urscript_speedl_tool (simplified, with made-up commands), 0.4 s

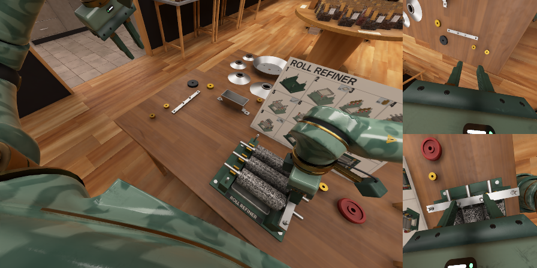R 262 380 88, 27 94 -22, -62 -1 -78, 59. L -195 176 427, 14 93 33, -60 34 -72, 34. Base. Camera 1320, 0 82 58, 100 0 0

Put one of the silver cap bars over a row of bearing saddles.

right: speedl(in_tool([0.000, 0.000, -0.019, 0.00, 0.00, 0.00]), a=5)
right: rq_move(82)
left: speedl(in_tool([0.013, -0.038, 0.125, -0.11, 0.03, 0.00]), a=5)
left: rq_move(177)
set_base([0.000, 0.000, 0.000])
